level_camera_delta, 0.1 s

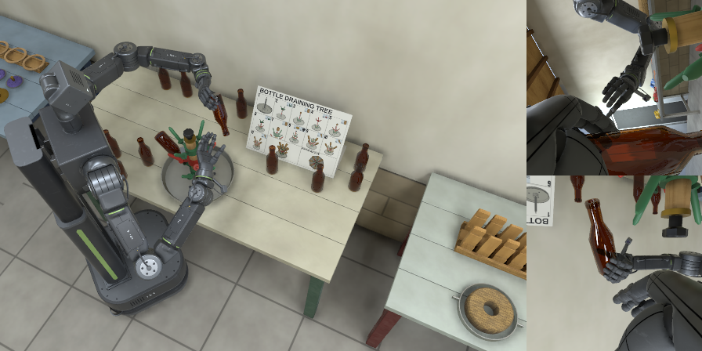R -178 1325 1000, 52 -62 58, -46 37 81, 81, tips 12 -7 104, 17 86 105, 3 86 105, -10 86 102, -23 84 88. L -199 1376 1218, 74 38 -56, 43 38 82, 44, tips 13 -11 104, 17 -69 105, 3 -67 106, -10 -64 102, -23 -62 92. Base. Camera 1727, -1 84 54, 100 1 0

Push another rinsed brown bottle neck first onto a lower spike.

R500500500500500500501t500500500i500500500r500500500l500502499 L491554550499495534485t500464488i499520496m500513496r501504499l500500500 B500500500
